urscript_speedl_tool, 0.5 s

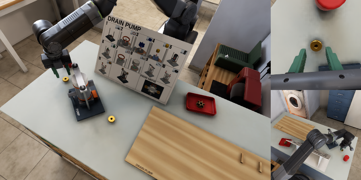R -304 593 516, 1 100 -1, 91 0 42, 42. Base. Camera 646, 7 80 59, 100 -9 0

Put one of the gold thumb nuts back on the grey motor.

speedl(in_tool([0.001, 0.001, 0.010, 0.00, 0.00, 0.00]), a=5)
rq_move(158)
set_base([0.000, 0.000, 0.000])
